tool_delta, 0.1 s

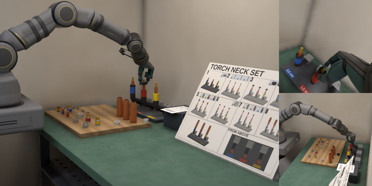R 23 245 1606, -15 96 22, 76 -3 64, 12, tips 12 21 105, 13 54 106, 6 37 56. Base. Camera 396, 0 18 98, 100 -1 0

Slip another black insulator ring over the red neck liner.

R499500500500500500488t501506499i501493498m500500500 B500500500
